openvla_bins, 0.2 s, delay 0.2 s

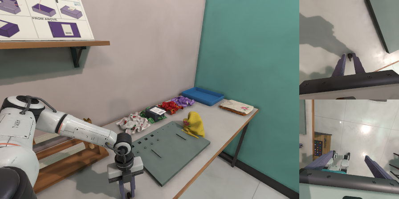R 356 170 106, 0 91 41, 66 31 -69, 128. L -90 396 577, 1 93 36, 95 -13 29, 28. Base. Head 49 24. Camera 615, 0 -91 -41

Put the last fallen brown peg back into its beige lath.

128 128 128 128 128 128 255 128 127 128 102 131 121 55 128 128 128 128 128
